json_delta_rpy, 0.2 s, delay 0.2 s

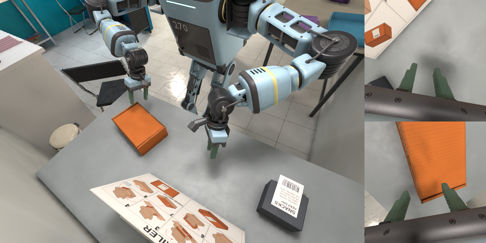R 480 -7 137, 31 -2 -95, 95 -4 31, 66. L 470 433 133, 32 13 -94, -60 -74 -31, 34. Base. Camera 699 587 700, -37 -47 -80, -69 72 -11

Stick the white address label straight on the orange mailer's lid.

{"left": {"position": {"x": -22.5, "y": 41.0, "z": 2.4}, "rotation": {"roll": 2.6, "pitch": -1.0, "yaw": -5.7}}}
